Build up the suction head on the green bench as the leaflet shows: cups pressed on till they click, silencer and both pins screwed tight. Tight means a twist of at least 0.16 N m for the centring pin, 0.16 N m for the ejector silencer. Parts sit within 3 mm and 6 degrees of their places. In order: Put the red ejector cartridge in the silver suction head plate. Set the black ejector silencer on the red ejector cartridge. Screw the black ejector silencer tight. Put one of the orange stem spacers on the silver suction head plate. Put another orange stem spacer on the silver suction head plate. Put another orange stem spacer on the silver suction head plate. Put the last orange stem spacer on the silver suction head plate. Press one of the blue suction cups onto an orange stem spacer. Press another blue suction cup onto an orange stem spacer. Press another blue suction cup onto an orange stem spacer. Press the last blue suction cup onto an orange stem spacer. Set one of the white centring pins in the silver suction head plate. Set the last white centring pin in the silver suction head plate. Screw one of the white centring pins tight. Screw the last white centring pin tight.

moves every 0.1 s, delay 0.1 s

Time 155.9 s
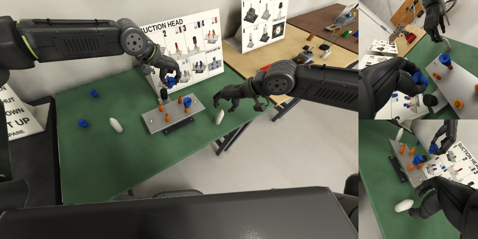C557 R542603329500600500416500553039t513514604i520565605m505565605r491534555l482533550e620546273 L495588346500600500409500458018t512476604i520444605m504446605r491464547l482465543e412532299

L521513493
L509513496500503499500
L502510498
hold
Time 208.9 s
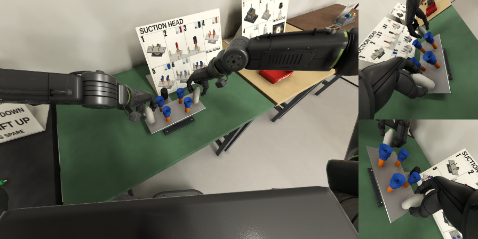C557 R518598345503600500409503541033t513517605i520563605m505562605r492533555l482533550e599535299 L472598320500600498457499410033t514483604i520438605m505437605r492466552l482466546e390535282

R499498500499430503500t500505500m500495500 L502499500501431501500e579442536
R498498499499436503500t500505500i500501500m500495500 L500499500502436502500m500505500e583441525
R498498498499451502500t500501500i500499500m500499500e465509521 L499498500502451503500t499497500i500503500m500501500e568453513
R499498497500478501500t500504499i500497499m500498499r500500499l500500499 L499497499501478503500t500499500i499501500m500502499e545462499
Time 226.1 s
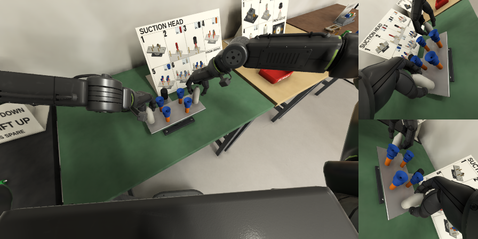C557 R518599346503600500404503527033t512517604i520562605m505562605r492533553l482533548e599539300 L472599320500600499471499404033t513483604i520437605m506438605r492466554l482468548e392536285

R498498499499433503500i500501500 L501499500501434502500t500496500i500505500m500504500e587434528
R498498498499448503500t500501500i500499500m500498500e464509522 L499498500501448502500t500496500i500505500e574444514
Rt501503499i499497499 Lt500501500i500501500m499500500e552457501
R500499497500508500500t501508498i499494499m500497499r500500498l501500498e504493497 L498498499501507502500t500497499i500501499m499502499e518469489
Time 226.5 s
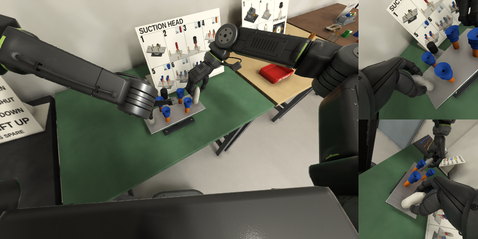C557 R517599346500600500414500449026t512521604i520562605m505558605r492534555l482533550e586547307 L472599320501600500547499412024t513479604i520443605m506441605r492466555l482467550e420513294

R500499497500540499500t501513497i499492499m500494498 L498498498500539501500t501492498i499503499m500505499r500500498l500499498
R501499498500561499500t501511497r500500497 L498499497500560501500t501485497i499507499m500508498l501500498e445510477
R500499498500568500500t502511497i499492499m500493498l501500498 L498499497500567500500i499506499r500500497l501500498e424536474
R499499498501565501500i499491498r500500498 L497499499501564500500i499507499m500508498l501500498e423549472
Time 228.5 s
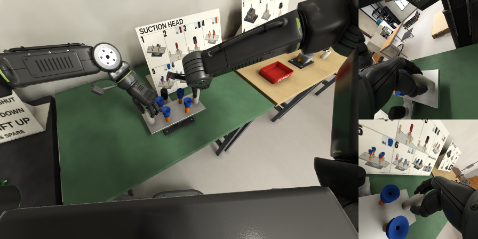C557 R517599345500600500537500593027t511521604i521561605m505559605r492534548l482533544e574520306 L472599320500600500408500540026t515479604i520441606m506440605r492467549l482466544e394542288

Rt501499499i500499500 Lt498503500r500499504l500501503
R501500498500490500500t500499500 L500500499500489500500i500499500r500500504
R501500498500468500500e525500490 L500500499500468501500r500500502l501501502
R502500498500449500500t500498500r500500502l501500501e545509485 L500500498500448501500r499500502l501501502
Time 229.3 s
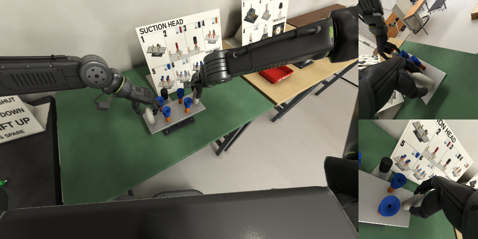C557 R517599345501600499473501596031t512518604i521561605m505562605r492534551l482533546e589524301 L471599321498600500403498474033t513483604i520437605m506437605r492466554l482467549e388535280

R501499501501443501500i499501501e520516492 L502498498501444499500
R500498502501445502500t501499501e516532499 L502498500502444498500
R500498502501445502500l500500501e512547505 L502498501502444498500
R501499502500440502500l500500501 L503498500502440499500e535489533
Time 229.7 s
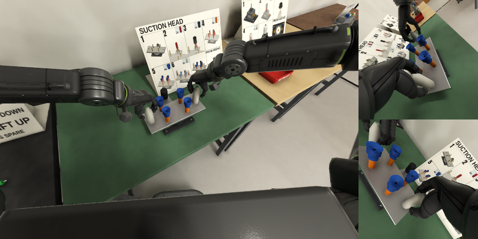C557 R517599345502600499419502558033t512517604i520563605m505562605r492534555l482533549e598530298 L471599320499600498439498421033t513483604i520437605m506437605r492466555l482467550e388535280

R501499501500435502500t500503500i500496500m500498500 L503499500501435500500t500498500i500502500m500503500e554466539
R500498500499431503500t500506500i500494500m500496501 L502499500501431501500t500496500i500504500m500505500e574449539
R499498499499432503500i500496500 L501499500501432502500i500504500m500505500e585441530
R499498498499446503500t500505500i500499499m500495500e463511522 L499498500501446502500t499496500i500504500m500505500e572451517
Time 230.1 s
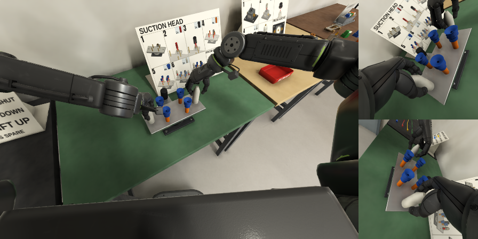C557 R518599346502600500401502489030t513519605i520561606m505561605r492534555l482533550e595544303 L472599320502600498508498400030t513482604i520439605m506440605r492466555l482467550e403527291

R499499498500468502500t500503499i500495499m500499499 L499497499502468502500t499497500i500504500m500501500e551464505
R499499498500505500500t500506498i500493498m500497498r500500499l500500499e501494499 L499498498501504502500t500499500i500501500m500502499e518471491
R500499497500538499500t501511496i499491498m500495497r500500497l501500498 L499498498500537502500t501493498i499502499m499504498r500500498l500500498e485482481
R501499497500559499500t501512497i499491498m500494498 L499499497500559501500t502487497i499504499m499507498l501500498e449506476
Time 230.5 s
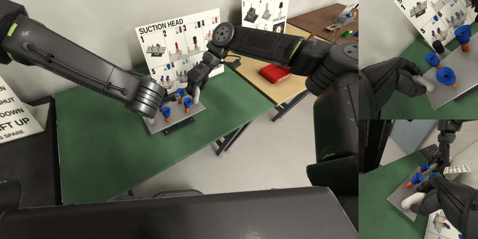C557 R517599345499600500414499448023t513524604i520559605m505558605r492534555l482533550e587546307 L472599320501600500549500413024t512479604i520444605m506442606r492466555l482467550e421512294

R501499498501567500500t502511497i499491498l501500498 L498499497500567500500t500487497m500507498r500500497e425534473
R500498498501565501500m500494498r500500498l500500498 L497499498500565500500t499487497i500505499m500508498l501499498e422550472
R499498498501561502500t503510497r500500498e510464484 L497499500501560500500t498489497i499507499m500510497r500500498l501500498e435548471
R499499497500556502500r500500498l500500498e502470490 L497500500501556500500r500500498l500500498e454538474
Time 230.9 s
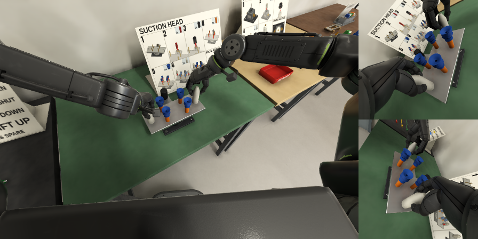C557 R518599346502600500403502526020t513525604i521559605m505557604r492534552l482533547e598535299 L472599320499600499471498404020t515476604i520444605m505442606r492466552l482467547e397522284

R499499496500553502500i498491498m500495499r500500498e500486496 L497500500500554499500t497489497r500500498l500500498
R498499497501552501500e495497503 L497500501500553499500t497490497i500505498m500508497r500500498l500500498e484509486
R498498498501553501500r500500498l500501498 L497499502501552499500t496492498m500507498r500500498e489519495
R498498499502554501500 L498499503501552498500t496493498i500504499r500499498l500499498e488539502
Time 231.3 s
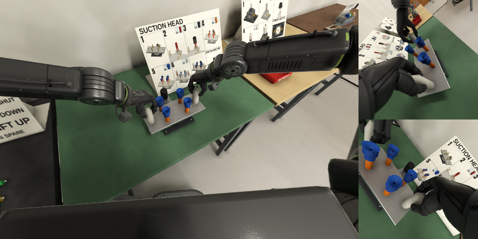C557 R517599345501600499431502573020t513525604i521559605m505557605r492534550l482533545e598531298 L472599319498600498425498434020t515476604i520444605m505443605r492467550l482467545e390526279

R497498499501556501500e470494518 L498499503500555498500t496491497i499505499m500508497e495547511
R497499499501560500500r499501499l500501499e455486522 L498499502499561498500t496489497
R497499499501561500500t502508498i499494499m500497499r500501499e442472520 L498499502499562498500t497493498i499504499m500505498
R498498500501549499500t501503500i500499500m500499500r500500501e444470514 L499499502499551497500t499498500i500502500m500502500
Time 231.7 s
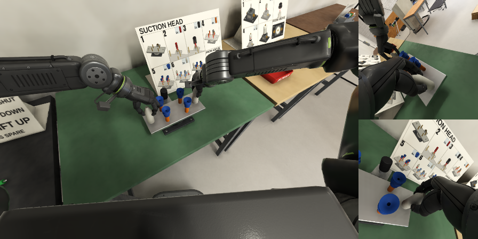C557 R517599345499600499490501599020t512525604i521558605m505556605r492534548l482534543e589529304 L471599321497600500400497492020t515476604i520444605m505443605r492466548l482466544e388539282

R498498500t501500500i500501500m500501500r500499501l500499501e462473505 Lt500501500i500500499m499500500l500500501
R499499499500492499500t501500500i500503500m500502500e498488496 L500499500500492499500t500502500i500500499m500499500
R500499499500461499500t502500500i500504500m500503500 L500500499500461500500t500503500i500500499m500499499
R502499498500444500500t502500499i500504500m500503500 L500500498501443500500t500504500i499499500m500498500
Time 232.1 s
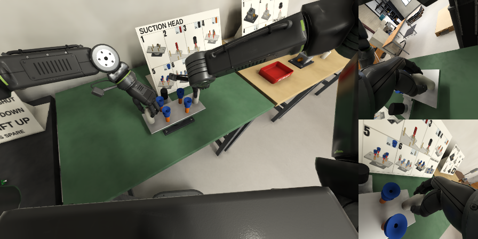C557 R517599345500600500527500596024t511521604i521558605m505557605r492534549l482534544e577521306 L472599321500600500405500530024t515477604i521441605m505442606r492466548l482466544e393543286

R502499498500439500500t502499499m500503500e550519481 L500499497501438500500t500505500i499498500m500496500
R503500499500439500500i500501500e545523482 L501498497500439499500i499498500e491480484
R503500499500439501500t500498500 L502498497500441498500t500502500m500498500e495494492
R502499500500441501500t500497501r500500502l501499502e522514490 L503498498501442498500
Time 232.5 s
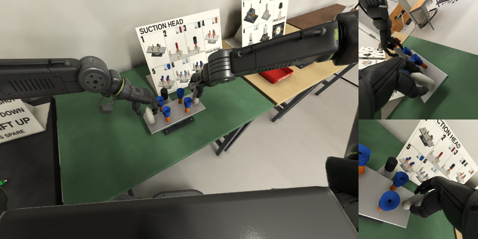C557 R517599345501600499461501592029t513521603i521562605m505561605r492534549l482533544e592525300 L471599321498600500407498463032t515482604i521438605m505438606r492466548l482466544e387536279

R500498501501443502500m501501500r500501504l501499504e517528497 L502498499502443499500t499501500r500500502l500501502
R500498502501445502500i499500500r500500504e512544504 L502498500502443499500r500500503l500501503
R501498502500441502500t500499500r500499503l500500502 L503498500502440499500t498501500l500500503e530493532
R501499501499435502500t500501500i499498500m500499500r500500503l500500503 L503499500501436500500t498499500i500501500m500502499r500501505l501501504e549472539
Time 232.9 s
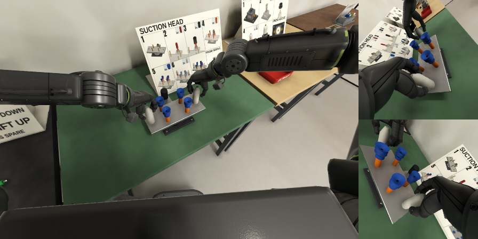C557 R518599345502600500412502548032t513518604i521562605m505562605r492534552l482532547e599533298 L472599320499600499450498413033t514483604i520438605m505437606r492466550l482467546e389537281

R499498500499431503500t500505500i500495500m500496500 L503499500501432500500t499496500i500504500m500506499e570450540
R498498499499430503500i500499500 L501499500501431501500m500505500e586434532
R498498498499443503500t500504500i500501500m500496500r500500501 L499498500502443502500t500496500i500504500m500504500e579441518
R499498498499462502500t500501500i500498500m500499500e471503516 L499497499501461503500t500496500i500504500m500499500e559456506
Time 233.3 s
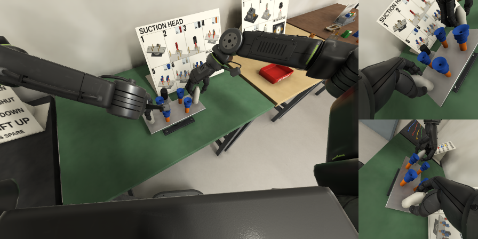C557 R518599346502600500404502473027t513521604i520561606m505559605r492534555l482532550e592545304 L473599320502600498524498403027t513481604i520441605m505441605r492467555l482468550e408523293

R499499498500498501500t500504499i500495499m500498499r500500499l500501499 L499497498501496502500t500499500i499500500m500501499e529465492
R500499497500532499500t501510497i499492498m500495498r500500497l501500498 L499498498500531501500t500494499i499502500m500504499r500499499l500499499
R501499497501556499500t501512496i499492498m500494498l501500498 L498499498500556501500t501489497i499504499m500507498r500500497l500500498e455500477
R501499498501567500500r500500498l501500498 L498499498500566501500t501487496m500507498e428528474
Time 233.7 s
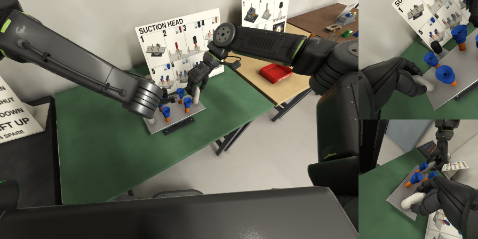C557 R517599346500600500410500457022t513524604i520559605m505558605r492534554l482533549e589545306 L472599320501600500540500408023t513478604i520443605m505442605r492467555l482467550e421510292

R500499498501566501500i499492499m500493498r500500498l500500498 L497499498500566500500t500487496i500506498m500508497r500500498l501500498e423545472
R499498498500562502500r500500498l500500498 L497499499501561500500m500509498r500500498l501500498e430549471
R499498497500556502500r500500498l500500498e502465489 L497500500501557500500t498488497r500500498e451537474
R499499497500552502500t501511497r500500498l500500498e499481495 L497500500501553499500i499506499m500509497r500500498l500500498
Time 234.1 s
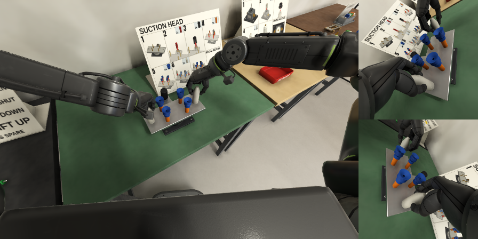C557 R518599346502600500405502531021t513525603i520559605m505557605r492534552l483533547e598535299 L472599320499600499467498406020t515476604i520444605m505443605r492466552l483467547e398521284

R499499497501550502500e497496501 L497500500500551499500r500500498l500500498
R499498498501549501500r500500498l500501498 L498499502500549499500e492507494
R498498499502550501500 L498499503501548499500e489529501
R498498499501550500500 L498499503501549498500t497489497r500499499l500499499e489547507
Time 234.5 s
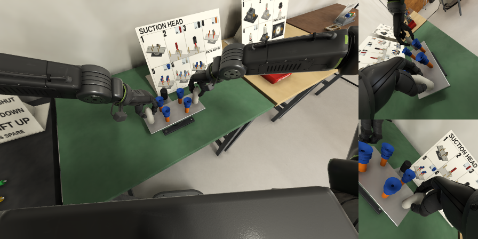C557 R517599345501600499439501579021t513525603i520559605m505557605r492534549l482533545e597531298 L471599320498600499418498442020t515476604i520444605m506442605r492467549l483467545e391524278

R497499499501554500500r500501499l500501499e467492519 L498500502500554498500
R497499500500560500500e450481521 L498500502499561498500t495490497i499505499m499507498r499499499l500499499
R497499500501557500500t501506499i499497499m500497499e443472518 L499499502499558498500t497495499i499503499m500504499
R498498500501543499500t501500500i500501500m500501500r500499501l500499501e450470510 L499499502499544497500t500501500i500501500m500501500r500501501l500501501
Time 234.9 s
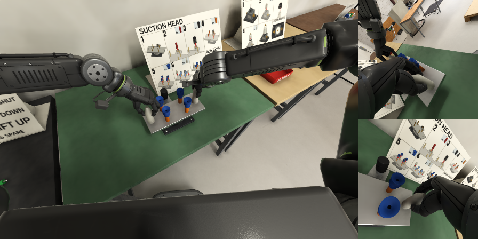C557 R517599345499600499498501600021t512525604i520558605m505557605r492534548l482534543e587528305 L471599320498600500400498500020t516476604i520444605m506443605r492466548l482466544e389537283

R499498500501526499500t501500500i500502500e465477504 L500499502500527498500i500499500m500499500l500501501
Rt502500500i500503500m500502500 Lt500502500
R500499498t502500499i500503500m500503500 L500499499500505500500t500503500i500499499m500498499
Rt502499499i500503500m500503500 Lt500503500i499499499m500498499
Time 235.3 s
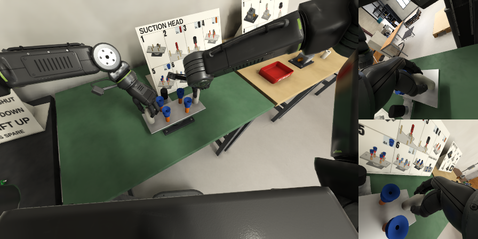C557 R517599345500600500536500593025t511521604i520560605m505558605r492533549l482533544e574520306 L472599321500600500408500539024t516477604i521441606m505441606r492467549l482467545e394541288

L500500499t499505500i499497500m500496500r500500502l500500501
Rt501499500 Lt498504500i499497500r500500503l500500503
Rt500499500 Lt497503500m500499500
R500499499500501500500t500497501m500501500r500500503l500500502
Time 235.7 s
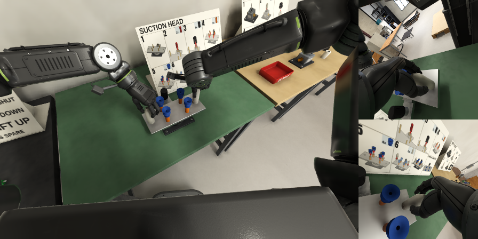C557 R517599345500600500537500593029t513520603i520562605m505561605r492533549l482533544e574520306 L471599321500600500408500540032t515482604i520438605m506438605r492467551l482467546e394541288

R501500499500488500500l500500503 L501499498500488500500i500501500r500500502l500500501
R501500499500466500500t500497501 L501499498500466500500i500501500l500500501
R502500498500448500500r499501503 L500499498500448501500l500500501
R502498498500440500500r499501504l501500503e551516482 L501499497501440500500r500499502l501500502
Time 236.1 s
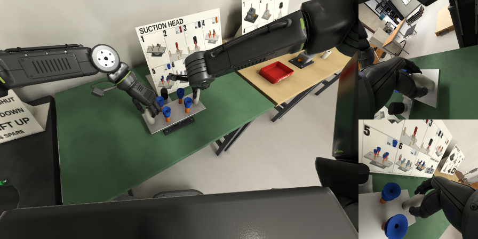C557 R517599345500600500524500597033t513517604i520562605m505562605r492533552l482533547e577520305 L471599320499600500404499527033t513483604i520438605m506438605r492467553l482467548e392541285

R502498498500440501500l501499502 L502498497501440499500
R502499499500441501500r500500502l501499502e540521484 L502498496501442499500e495480487
R502500500500442501500l500500501 L502498497500444499500e497500496
R502499502501444501500e521518492 L502499498501444499500
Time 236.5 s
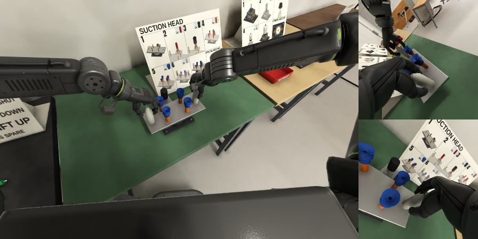C557 R517599345501600498456502590034t512516604i520562605m505562605r491534555l482533549e592525300 L471599320498600500409498458033t513483604i520438605m506438605r492466555l482467550e388533279

R500498503501445502500e517531498 L502498500502444498500
R500498503501445502500e513547504 L502498500502444499500
R501499501500440502500 L503498500502440499500e535488533
R501499500499435502500t500503500i500497500m500498500 L503499500501435500500t500498500i500502500m500502500e557467540
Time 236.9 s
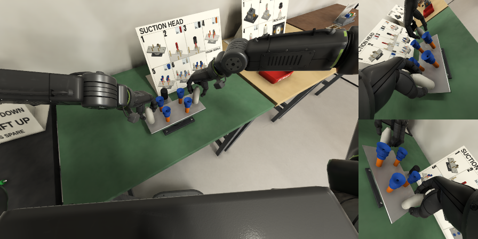C557 R517599346502600500411502545034t512516605i520562605m505562605r491534556l482533550e599534299 L472599320499600499453499412033t513483604i520438605m506438605r492466555l483467550e390535282

R500499500499431503500t500505500i500495500m500496500 L502499500501431501500t500495500i500504500m500504500e575447538
R499498499499432503500t500505500i500495500 L501498500501432502500i500504500m500504500e585440529
R498498499499446503500t500505500i499500500m500496500e463510522 L499498500502446502500t500496500i500504500m500504500e573450516
R499498498500464502500t500501500i499498500m500499500e471499516 L499497499502464502500t500499500i499500500m500501500e553465506
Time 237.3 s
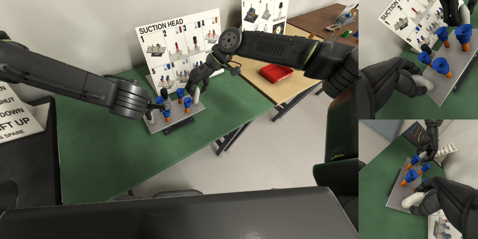C557 R518599346501600500408501461027t513521605i520561606m505559605r491534556l482533550e588547307 L473599320502600499536498407025t513479604i520442605m506441605r492466555l483467550e417517294

R499499498500482500500t501505499i499495499m500498499r500500499l500500499 L499498498501481502500t500495499i500501500m500502499r500500499l500500499
Rt501510497i500492498m500495498r500500497l500500498 Lt501489497i500504499m499505498r500500497l500500498
Rt501512496i500492498m500494498l501500498 Lt501487497i500505499m499506498
R500499499t501510497l501500498 Lt501487497i499507499m499508498l500500498
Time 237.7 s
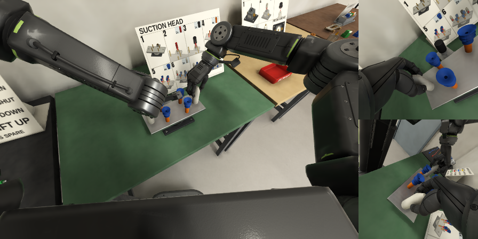C557 R517599346500600500419500441022t513524604i520559605m505558605r492534555l482533549e585546309 L472599320500600500557500418022t513477604i520443605m506441605r492466554l482467549e424512295

Rt501511497i499492498m500494498r500500498l501501498 Lm500508498r499500498l501500498
Rt501511497m500493498r500500498 Lt501487496i499507498m500508498r499500498
Rr500500498l500500498 Lr500500498l500500498
Rr500500498l500500498 Lr500500498l500500498
L499499498
Rr500500498l500500498 Lt500487496r500500498l500499498
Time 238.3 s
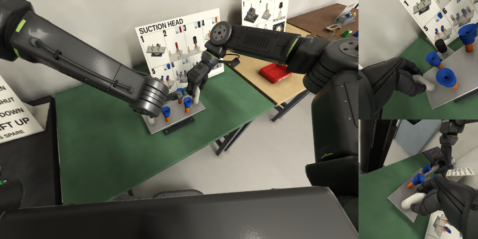C557 R517599346500600500419500441021t513525604i520559605m505557605r492534550l482534545e584546309 L472599320500600500557500418020t513476604i520444605m505442605r492466550l482467545e424512295

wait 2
R501499499500507500500t502520493i499487497m500490497r500501499l500501500 L499499498500507500500t501478492i498511497m500512496r500499499l500499499e499493495
R501499498500515500500t503530487i498482495m499485494l500501500 L499499498500515500500t503469486i498516495m500516493e497487491
R501499498500523500500t503530486i498482494 L499499498500523500500t503468485i498516494m499516493
R501499498501526500500t504531485i497481494m499483493r500501499l500501499 L499499498500526500500t502468485i498517494m499517493r500499499e484493489
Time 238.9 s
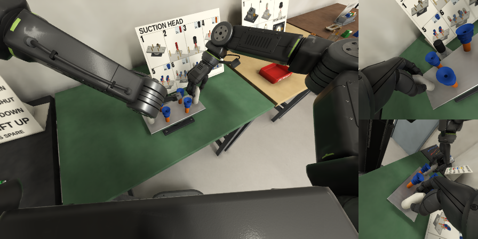C557 R517599346500600499415500447020t513526604i521558605m505557605r492534548l482534544e586545308 L472599320500600500551500414019t514476604i520444605m506443605r492466548l482465543e424510293

R500499499501527500500 L498499498500527500500
R500499499500528500500t508530486 L498499499500528500500e472506490
R500499499500528501500r500501499 L498499499500528500500e467512490
R500499499500527501500 L498500499500527500500e463519491
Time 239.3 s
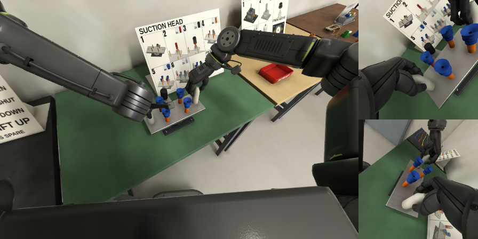C557 R517599346500600500402500479018t509526604i521557605m504557605r492535547l482535543e594543303 L472599320500600500518500402018t515475604i521445605m505443605r492465547l482465543e414510290

R500499500500522500500t510530485 L498500499500522500500e467520492
R500499500500517500500 L498499499500516499500
R500499499500495500500t513530485 L500500499500494500500e509495503
hold
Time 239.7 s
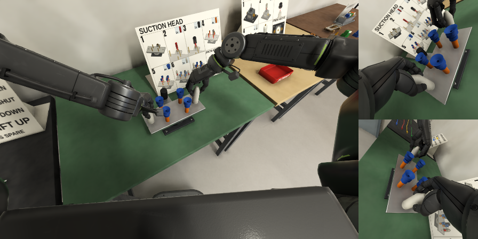C557 R517599345500600499400500502017t507527603i522556605m504557605r492536547l482535543e596541302 L472599320500600500495500400018t515475604i521445605m505443605r492465547l482465543e407514288

hold
Ri496481493
hold
R499499499501503500500t512530485 L498499499500504500500
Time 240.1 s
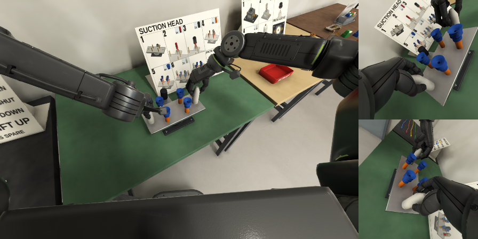C557 R517599345500600499400500492018t509527603i522557605m504557605r492536547l482535543e595543302 L472599320499600500505500400018t514475604i521445605m505443605r492465547l482465543e411512289

R498499499501511499500 L498499499500511499500e481512495
R498499499501518499500 L497499500500518499500e469521491
R498499498501523500500t513531484 L497499500500523499500t501468484r499499500e463528489
R498499498500521500500 L497499500501526500500e462530487
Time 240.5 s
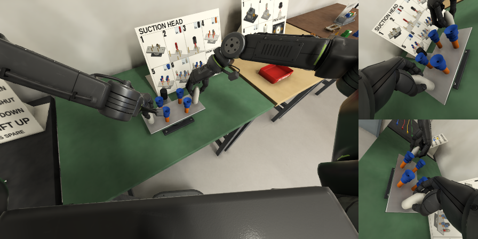C557 R517599345500600500400500501018t509526604i522556605m504556605r492536547l482535543e596541301 L472599320500600500495500400018t514475604i521445605m505443605r492465547l482465543e406515287

L497499500501527500500
R499499499500506500500t516531484i495481493 L497499500501524500500
L497499500501519499500e483512489
R499499499500500500500 L499500499500499500500e501500501
